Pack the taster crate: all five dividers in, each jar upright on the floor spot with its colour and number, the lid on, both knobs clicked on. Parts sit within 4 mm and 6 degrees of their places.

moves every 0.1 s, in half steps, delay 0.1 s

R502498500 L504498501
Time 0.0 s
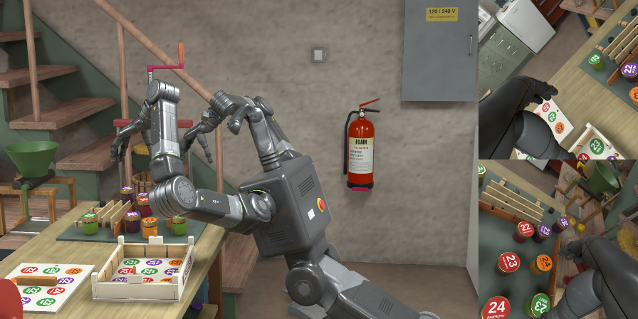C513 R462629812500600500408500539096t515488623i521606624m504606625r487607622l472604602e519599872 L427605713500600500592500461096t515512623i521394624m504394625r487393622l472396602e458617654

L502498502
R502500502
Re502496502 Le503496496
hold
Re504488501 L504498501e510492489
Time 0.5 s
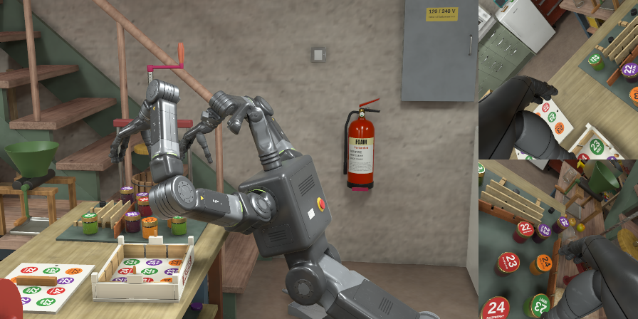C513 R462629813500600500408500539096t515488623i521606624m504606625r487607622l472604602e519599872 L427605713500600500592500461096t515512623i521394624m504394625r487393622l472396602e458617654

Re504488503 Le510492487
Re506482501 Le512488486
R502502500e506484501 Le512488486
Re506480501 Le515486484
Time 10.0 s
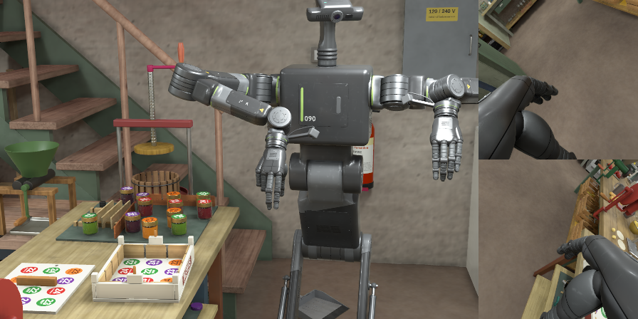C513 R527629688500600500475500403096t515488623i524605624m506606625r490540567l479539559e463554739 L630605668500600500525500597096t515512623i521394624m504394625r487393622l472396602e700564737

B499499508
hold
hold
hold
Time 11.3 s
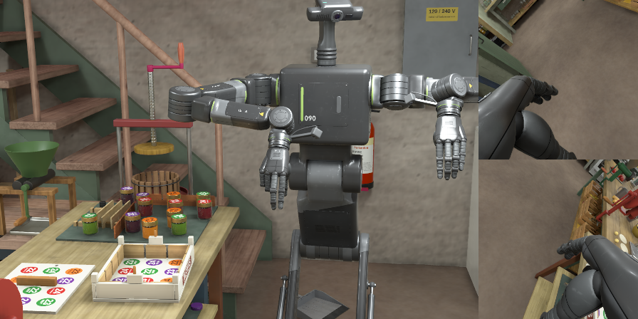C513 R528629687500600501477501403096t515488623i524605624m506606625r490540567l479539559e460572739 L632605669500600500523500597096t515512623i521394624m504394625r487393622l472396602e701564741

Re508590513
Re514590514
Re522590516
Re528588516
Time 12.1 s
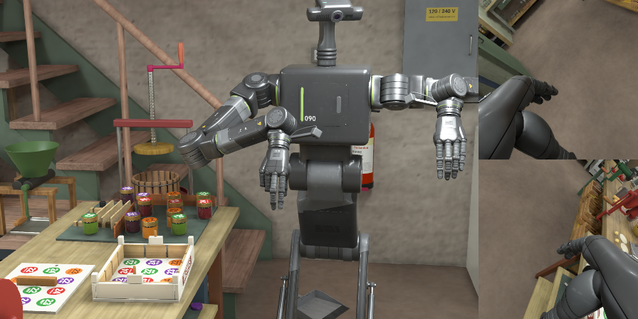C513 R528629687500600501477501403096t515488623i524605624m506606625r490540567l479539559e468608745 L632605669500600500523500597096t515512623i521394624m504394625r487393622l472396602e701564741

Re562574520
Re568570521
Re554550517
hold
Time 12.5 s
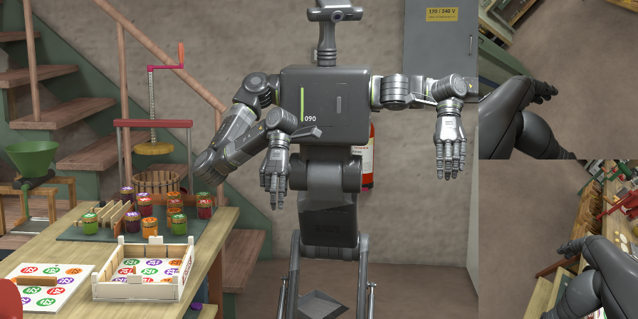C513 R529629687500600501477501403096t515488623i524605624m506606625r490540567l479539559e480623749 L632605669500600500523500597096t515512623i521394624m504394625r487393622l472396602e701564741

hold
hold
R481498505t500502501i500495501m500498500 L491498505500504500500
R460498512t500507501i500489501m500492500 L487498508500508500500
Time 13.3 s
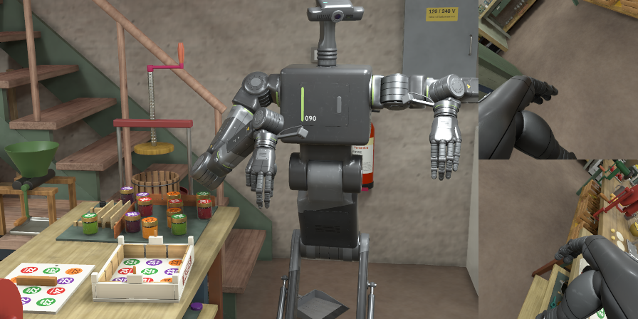C513 R516629690500600500478500402080t515498624i524591626m506595625r490540567l479539559e474626758 L629606671500600500530500595096t515512623i521394624m504394625r487393622l472396602e701564740

R371498551500488500500t500512500i500489500m500488500 L471500518500516500500
R372498555500486500500t500512500i500489500m500488500 L469500519500518500500
R373500559500484500500t500511500i500488500m500488500 L467500519500520500500
R375500563500482500500t500510500i500487500m500488500 L467500519500520500500
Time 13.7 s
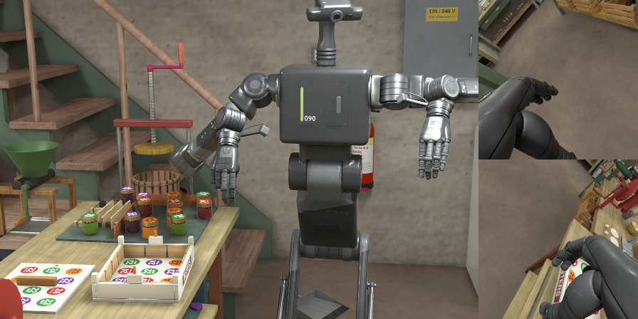C513 R491629700500600500486500401052t515512625i524578626m506581625r490540567l479539559e456621780 L623606675500600500541500591096t515512623i521394624m504394625r487393622l472396602e700564739

R378500568500478500500t500509500i500494500m500488500e450432640 L465502519500522500500
R384498571500474500500t500510500i500494500m500495500e472440629 L464502521500522500500
R387496575500472500500t500508500m500495500e496464613 L464502521500522500500
R388496580500468500500t500504500m500497500e516492590 L464502521500522500500
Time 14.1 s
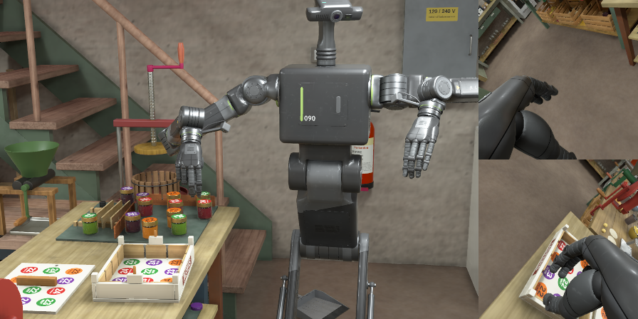C513 R466629714500600500502500400028t515524625i524567626m506567625r490540567l479539559e446608808 L616607679500600500554500584096t515512623i521394624m504394625r487393622l472396602e699563736

R389498586500464500500t500502499i500497499m500498499e525510571 L462502520500524500500
R393500590502460502500t501509497i499494498m500495498r500500498l500500499e523512548 L462504520500524500500
R398502595502456502500t500501500i499500500m500499500r500500499l500500501 L463504518500522500500
R402502598502452500500i500502501l500500501 L463502518500522502500
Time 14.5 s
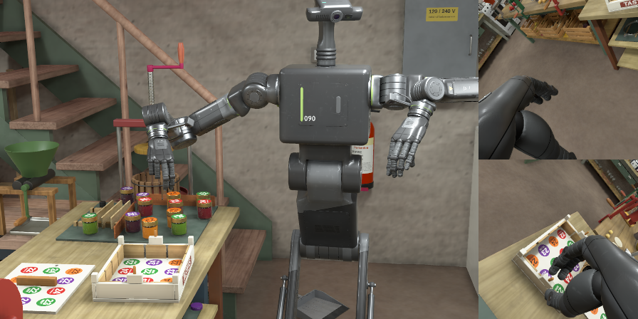C513 R444629731500600499526499403018t515530624i524562625m506564625r490540566l479539559e450609823 L609607683501600500567500574096t515512623i521394624m504394625r487393622l472396602e697562733

R407502603502448500500l500500501 L463502518500522500500
R413502604502444500500 L465502519500522500500
R419510605504442501500e481460507 L467502517500522500500
R425518604504442501500e473434516 L467502517500522500500e487488478
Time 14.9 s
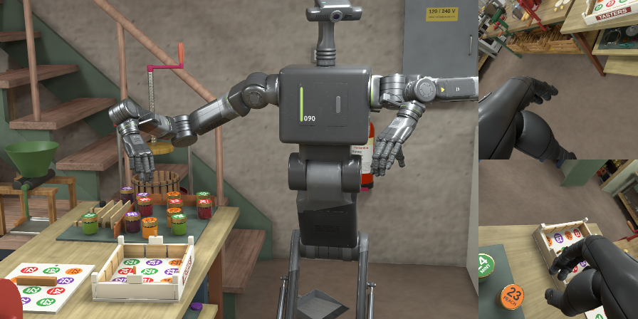C513 R424629752500600499558499419019t515530624i524564626m506563625r490540566l479539560e450606827 L601608687501600500578500562096t515512623i521394624m504394625r487393622l472396602e694560728

R434530601504442501500e471416518 L469502517502520500500e483486477
R440544596504440501500e475424504 L471502516502518500500
R450566585502442500500e472436485 L474504514500516502500
R461582569502444500500e476452472 L476504510500516502500
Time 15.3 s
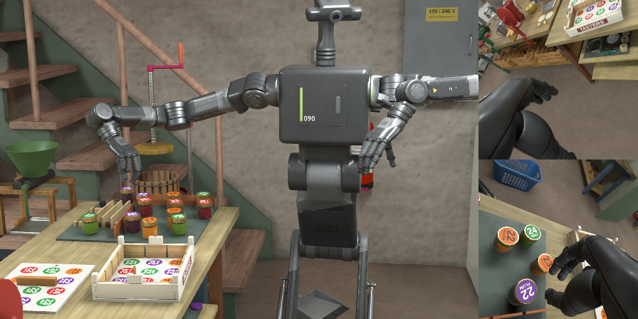C513 R409635772500600499586500449019t515530624i524564626m506563625r490540566l479539560e445592829 L594608691501600500586499550096t515512623i521394624m504394625r487393622l472396602e691558724

R474584549504452501500e480468462 L478502511500516500500
R485576528502460502500e480482458 L480500509500514500500
R494564515502468502500 L485502508500510500500
R497550508500476502500 L487502506502508500500
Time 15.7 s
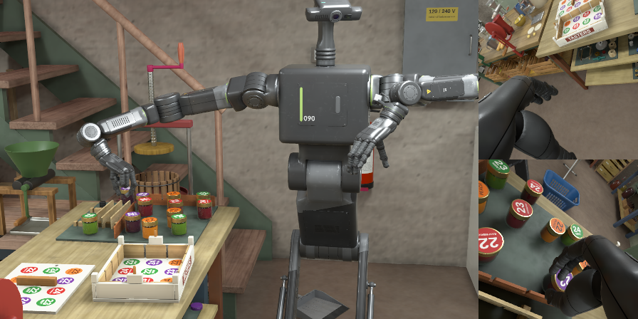C513 R403652783500600500598500480019t515530624i524564626m506563625r490540566l479539560e440585822 L589609694500600500591500541096t515512623i521394624m504394625r487393622l472396602e688557720

R500526502500488500500 L493500503502506500500
R502510500
hold
hold
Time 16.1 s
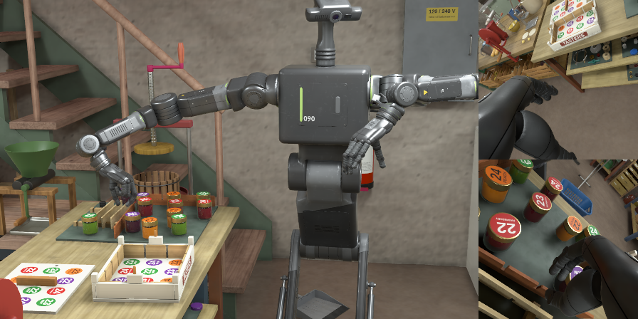C513 R402659784500600500600500491019t515530624i524564626m506563625r490540566l479539560e439586818 L587609695501600500593499536096t515512623i521394624m504394625r487393622l472396602e686557719

hold
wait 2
R504496499
R505494497 L503498496
hold
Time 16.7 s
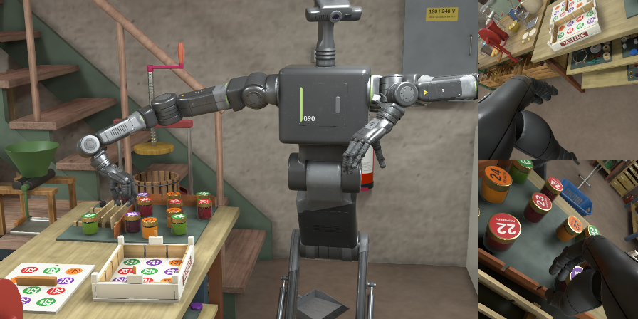C513 R403659784500600500600500491019t515530624i524564626m506563625r490540566l479539560e439586818 L587609695500600500593499537096t515512623i521394624m504394625r487393622l472396602e686557719

R502496498
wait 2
R502514498500498500500
R504530499
R504544501
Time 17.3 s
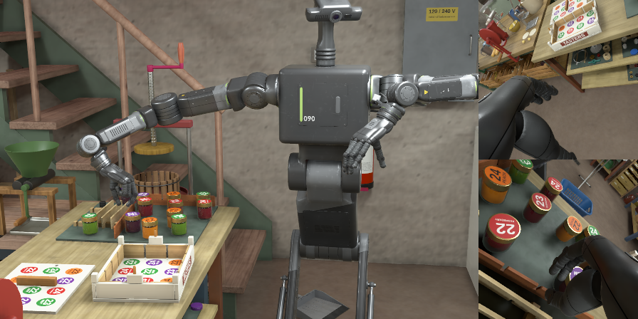C513 R403659784500600500600500491019t515530624i524564626m506563625r490540566l479539560e439586818 L587609695500600500593499537096t515512623i521394624m504394625r487393622l472396602e686557719

R502548500
R502540498
R503524496
R502510498
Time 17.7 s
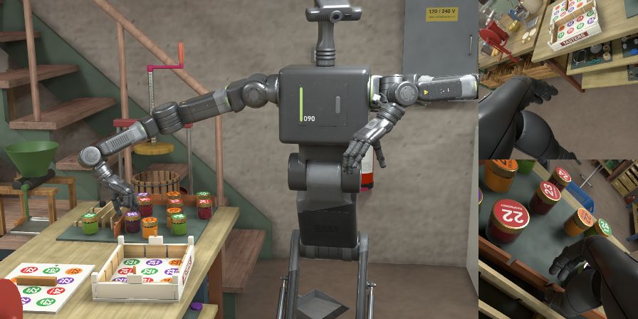C513 R403669784500600500600499492019t515530624i524564626m506563625r490540566l479539560e440594815 L587609695500600500593499537096t515512623i521394624m504394625r487393622l472396602e686557719

hold
hold
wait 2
R500496500
hold
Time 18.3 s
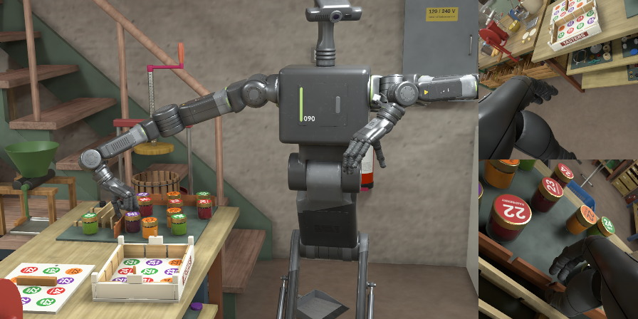C513 R403670784500600500600500492019t515530624i524564626m506563625r490540566l479539560e441595814 L587609695500600500593499537096t515512623i521394624m504394625r487393622l472396602e686557719

hold
R502498500
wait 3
Rt500506500i500494500m500495500
hold
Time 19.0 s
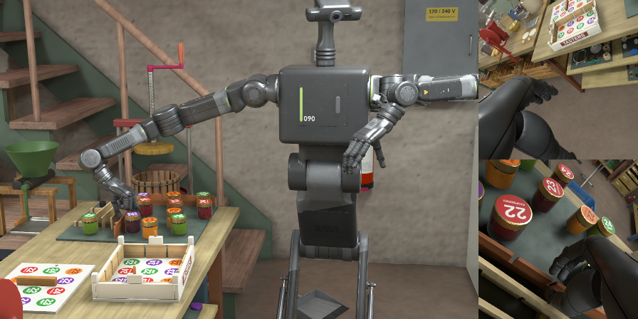C513 R403670784500600500600500492019t515530624i524564626m506563625r490540566l479539560e441595814 L587609695500600500593499537096t515512623i521394624m504394625r487393622l472396602e686557719

Ri500493500m500495500
Rt500505500i500493499m500495500
Rt500504500i500493500m500495500
Rt500505500i500494500m500495500
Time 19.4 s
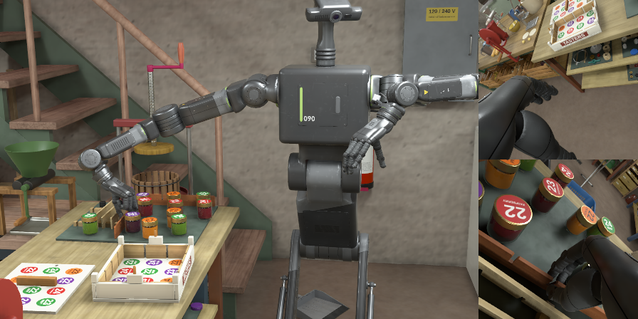C513 R403670784500600500600500492005t515536625i524555626m506557625r490540566l479539560e441595814 L587609695500600500593499537096t515512623i521394624m504394625r487393622l472396602e686557719

Rt499500500i500499500m500495500
Rt500505498i499496498m500499499
Rt501512495i498493496m500496497r500500498l500500498
Rt502521492i498493496m500495496r500500497l501500497
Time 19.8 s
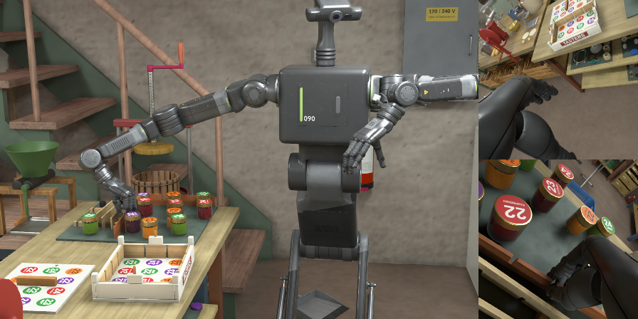C513 R403670784500600500600500492002t515535625i524551626m506553625r490540566l479539560e441595814 L587609695500600500593499537096t515512623i521394624m504394625r487393622l472396602e686557719

R500492500i498493496
R500484500i498491497m499493497r500500497l501501497
R500468500t502517494i497490496r500500497
R502454500l500500498
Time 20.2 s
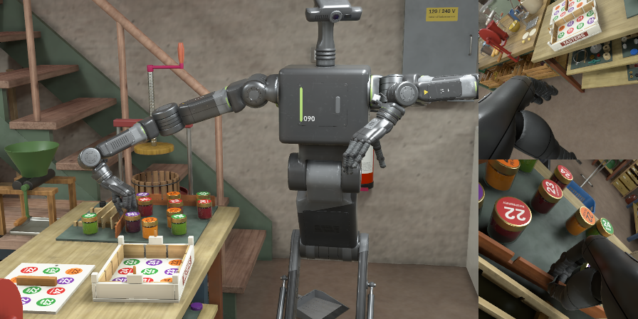C513 R403669784500600500600500492000t515539624i524553626m506554625r490540562l479540556e440594814 L587609695500600500593499537096t515512623i521394624m504394625r487393622l472396602e686557719

R502436500r500500497l500500498e489442520
R504424499e490440523
R505418497r500501497l500501498e496458524
R504422499e504484525
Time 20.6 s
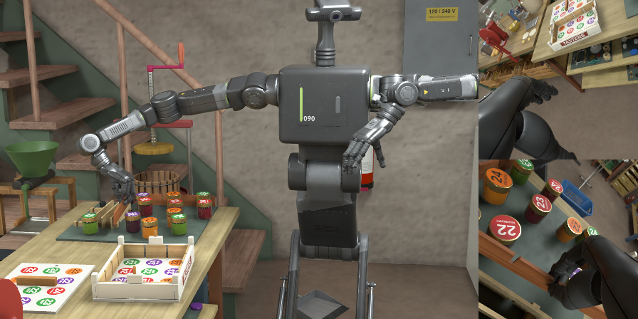C513 R403656784500600500600500492000t515539624i523553626m506554625r491540559l479540554e439584819 L587609695500600500593499537096t515512623i521394624m504394625r487393622l472396602e686557719

R502434500e505498519
R502450500r499501499l500501498e504500513
R502470500
R502486498
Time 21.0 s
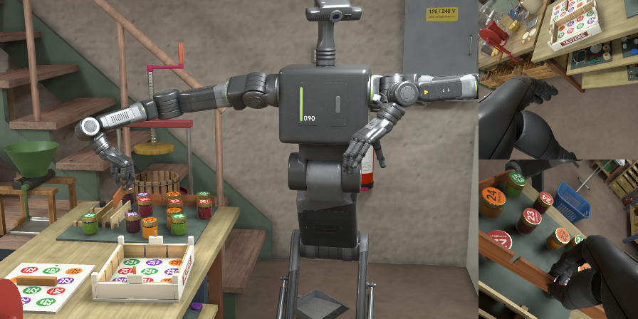C513 R403644784500600500600500492000t515539624i523553626m506554625r490541557l478541552e440582823 L587609695500600500593499537096t515512623i521394624m504394625r487393622l472396602e686557719

Rr500501499
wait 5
R502498498
hold
hold
B500504499
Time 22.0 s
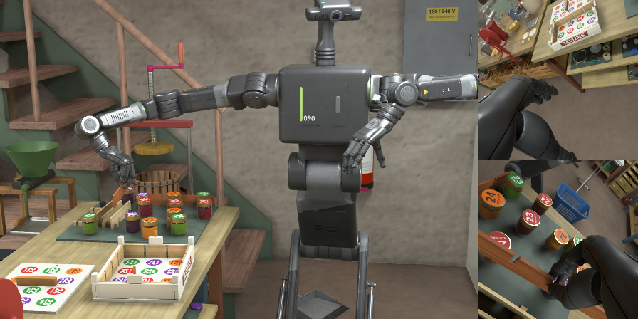C513 R403643784500600500600500492000t515539624i523553626m506554625r490542556l478541551e440582823 L587609695500600500593499537096t515512623i521394624m504394625r487393622l472396602e686557719

B498516496
B497529492
L514500498500500502500 B497533491
B498526493
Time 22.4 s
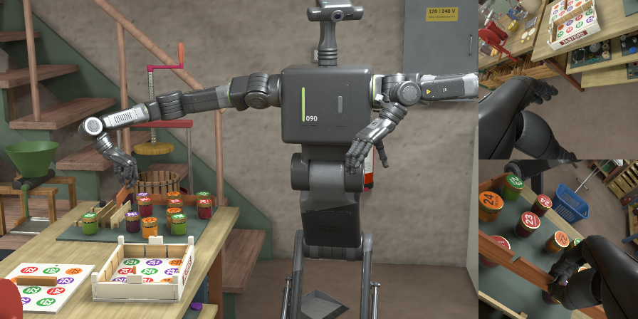C513 R408644786501600500600499491000t515539624i523553626m506554625r490542556l478541551e447582824 L590609694501600500594499535096t515512623i521394624m504394625r487393622l472396602e692557717

hold
hold
hold
hold
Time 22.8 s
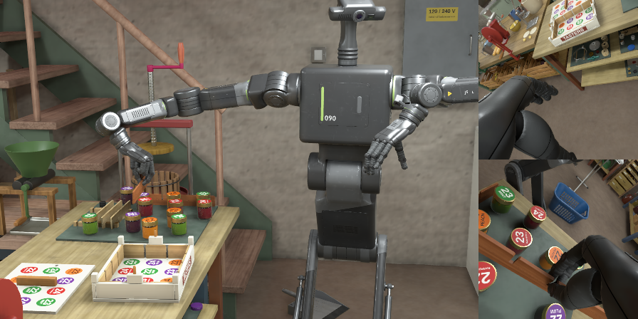C513 R418642786499600500599501490000t515539624i523553626m506554625r490542556l478541551e454582824 L600609692499600500594501534096t515512623i521394624m504394625r487393622l472396602e698557714

hold
L517502497
hold
hold
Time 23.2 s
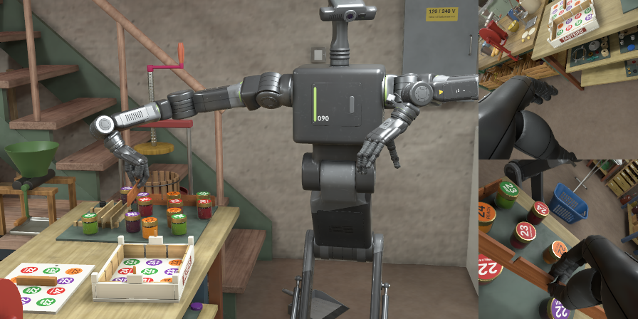C513 R415643786500600500599500489000t515539624i523553626m506554625r490542556l478541551e453582825 L597609693500600500594500534096t515512623i521394624m504394625r487393622l472396602e698557714

hold
hold
R500482498
R503464494500504500500
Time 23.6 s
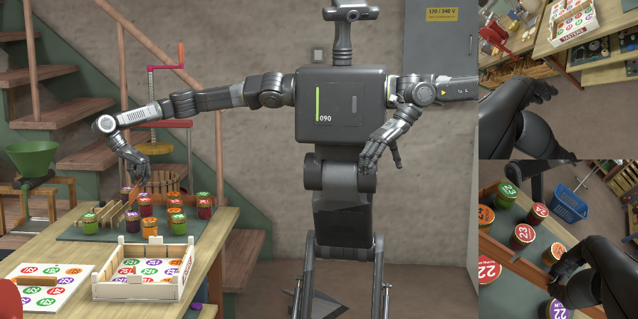C513 R416643787500600500599500489000t515539624i523553626m506554625r490542556l478541551e453582824 L597609692500600500594500534096t515512623i521394624m504394625r487393622l472396602e698557714

R510460477500516500500
R515470458500530500500
R518482438500540500500
R517488430500548500500
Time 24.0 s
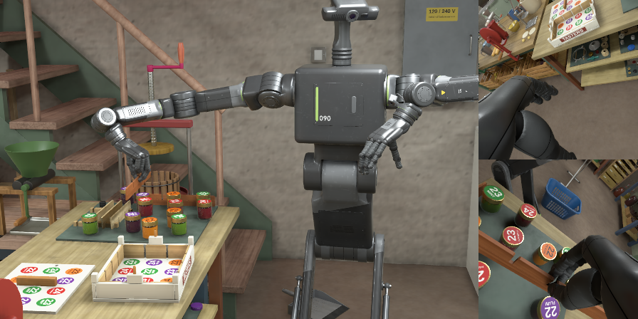C513 R417637782500600500598500479000t515539624i523553626m506554625r490542556l478541551e454583826 L598609692500600500594500534096t515512623i521394624m504394625r487393622l472396602e698557714

R519494428500550500500
R519494428500550500500e507512509
R519496432498550500500e506510511
R518498434498550500500
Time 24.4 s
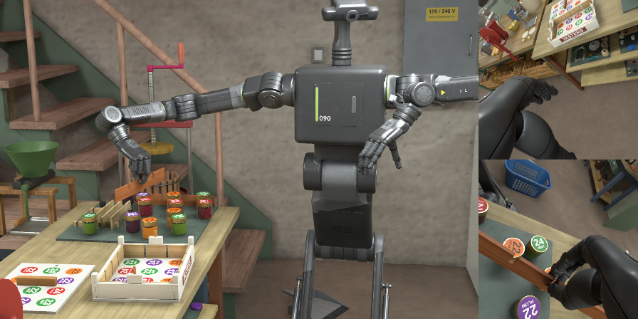C513 R420636768500600500585500447000t515539624i523553626m506554625r490542556l478541551e455586826 L597609692500600500594500534096t515512623i521394624m504394625r487393622l472396602e698557714

R518498436498552500500
R516498436500550500500
R516498438500550500500
R518498438500550502500
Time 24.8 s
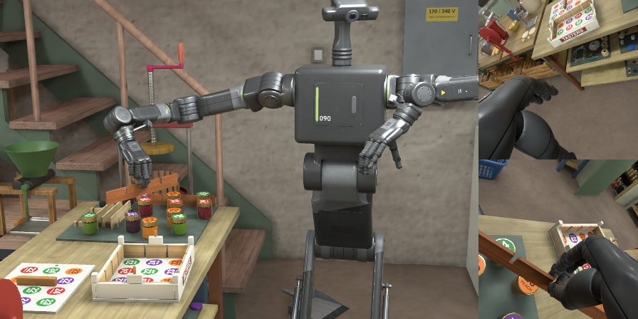C513 R424636755500600500561500421000t515539624i523553626m506554625r490542556l478541551e456589828 L598609692500600500594500534096t515512623i521394624m504394625r487393622l472396602e698557714

R518498440498552502500
R517498442498550500500e501494506
R517498442498550500500
R517498442500550500500
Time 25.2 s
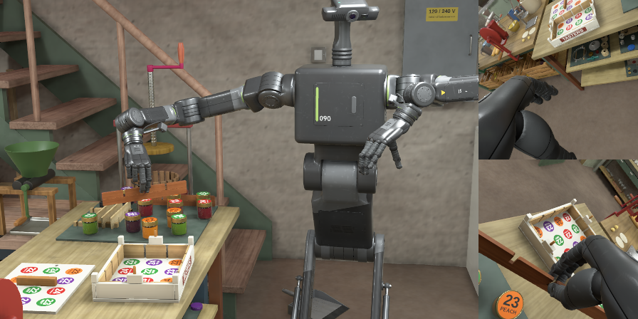C513 R427636743500600500529500404000t515539624i523553626m506554625r490542556l478541551e457589830 L598609692500600500594500534096t515512623i521394624m504394625r487393622l472396602e698557714

R516498440500552500500
R516496440500552500500
R517498442500550502500
R517496442498550502500
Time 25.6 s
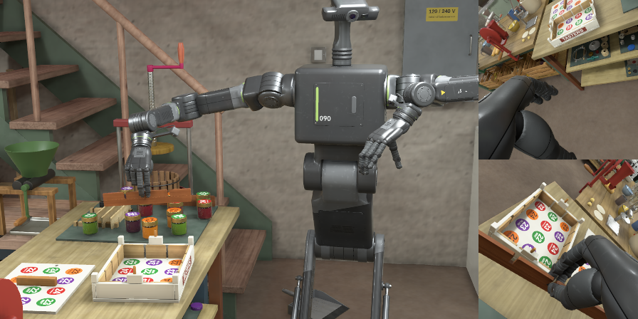C513 R430636731500600501494501400000t515539624i523553626m506554625r490542556l478541551e455585827 L598609692500600500594500534096t515512623i521394624m504394625r487393622l472396602e697557714

R517496442498550500500
R517496442498550500500
R516498440500552500500
R516498440500552500500
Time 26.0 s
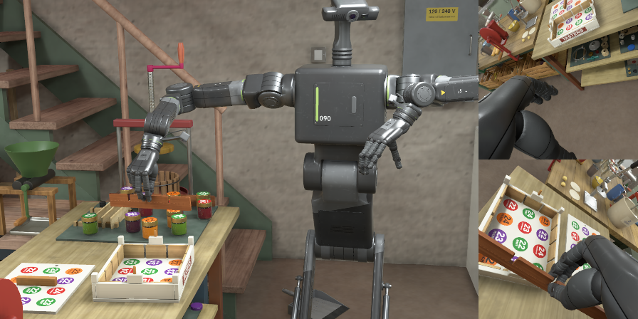C513 R433636719499600500460500408000t515539624i523553626m506554625r490542556l478541551e451575818 L598609692500600500594500534096t515512623i521394624m504394625r487393622l472396602e697557714

R516496440500552500500e490416395
R518498440498552498500e501424389
R518498438498552498500e513428377
R518498438500552500500t503516494i499490496m500492495r500501500e524436374
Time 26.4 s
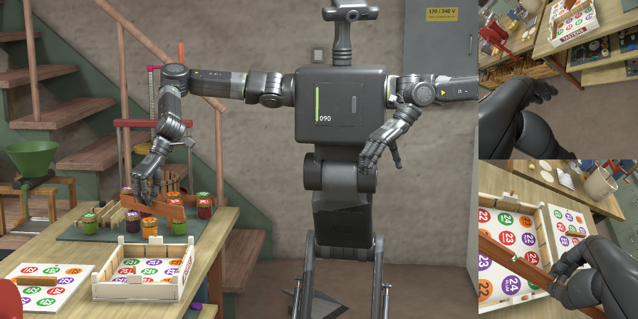C513 R436636707500600501430500428000t515539624i523553626m506554625r490542556l478541551e448557798 L598609692500600500594500534096t515512623i521394624m504394625r487393622l472396602e697557714

R518500438500550500500e534452374
R518502436498550500500e546458372
R516504434498552502500i497492497m499492496e557470371
R518508434500550502500
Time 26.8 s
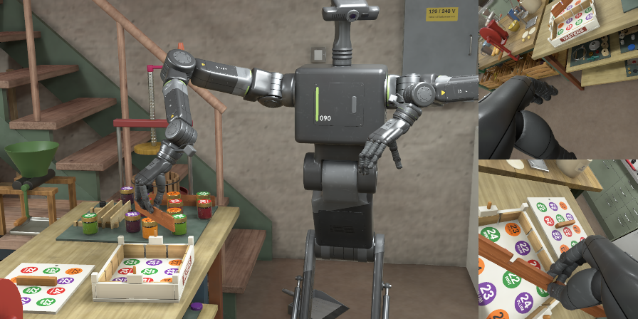C513 R439636694500600500410501457000t515539624i525553626m506554625r490543556l478541551e455546771 L598609692500600500594500534096t515512623i521394624m504394625r487393622l472396602e697557714

R520518436500548500500e565508385
R516522450500540500500e573500396
R509510471500524500500i498490496e553494435
R503498492
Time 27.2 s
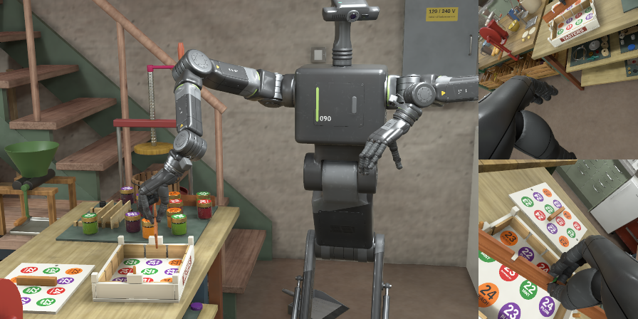C513 R442641681500600501401500490000t515539624i524554626m505554624r490543556l478541551e468545748 L598610692500600500594500534096t515512623i521394624m504394625r487393622l472396602e697557714

hold
hold
hold
hold
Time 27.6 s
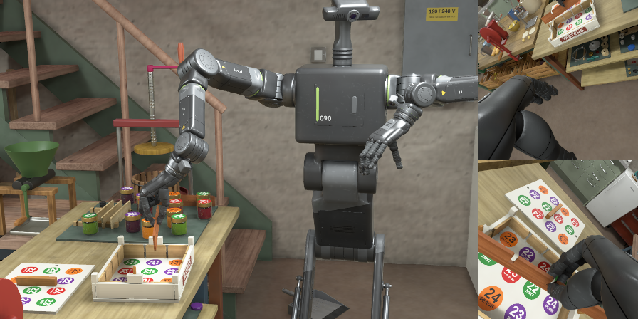C513 R443641680500600500400500494000t515539624i524553626m505554625r490543556l478541551e471545745 L598609692500600500594500534096t515512623i521394624m504394625r487393622l472396602e698557714

hold
hold
hold
hold
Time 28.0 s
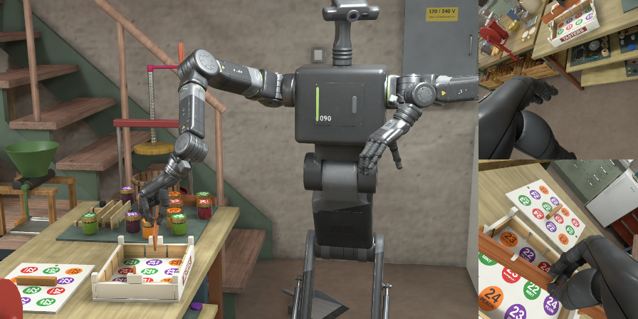C513 R443641680500600501400500493000t515539624i524553626m505554625r490543556l478541551e471545745 L598609692500600500594500534096t515512623i521394624m504394625r487393622l472396602e698557714

R499498504
R497496506
R491490509
R484484514500498500500
R475476520
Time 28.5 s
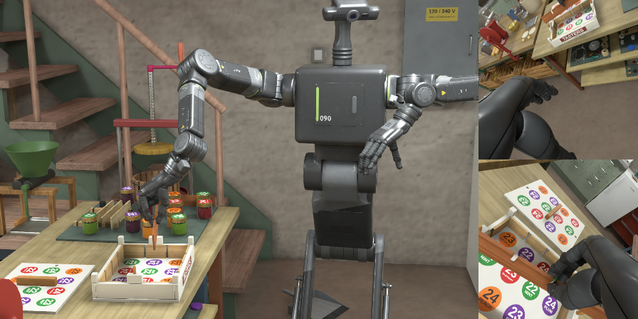C513 R442640680500600501400500493000t515539624i524553626m505554625r490543556l478541551e470544746 L598609692500600500594500534096t515512623i521394624m504394625r487393622l472396602e698557714

R463470529498496500500m500493497e471490542
R456464538e465490553
R450460545500496500500e463488565
R447458552500494500500e463490571
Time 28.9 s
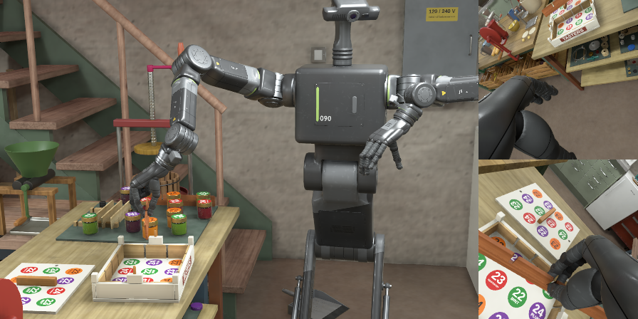C513 R435635686500600500400500491000t515539624i524553626m506554625r490543556l478541551e465542754 L598609692500600500594500534096t515512623i521394624m504394625r487393622l472396602e698557714

R446458558500492500500e461494583
R447458567500492500500e459502591
R448460571500490502500e462508599
R452466575500490502500e465518606
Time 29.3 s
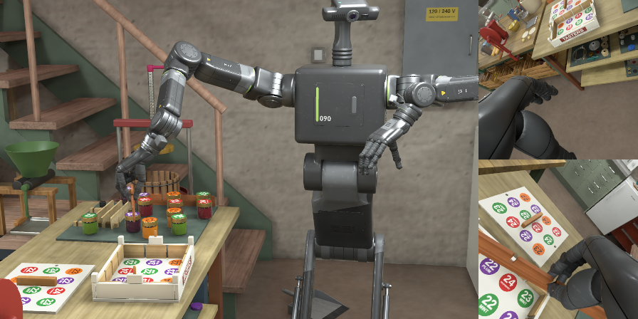C513 R424627697500600500401500486000t515539624i524553626m506554625r490543556l478541551e457541770 L598609692500600500594500534096t515512623i521394624m504394625r487393622l472396602e698557714

R462474577500488500500e469532607
R468480576502486500500e473548607
R475486571500484500500e479562606
R484494564500484500500e487572597
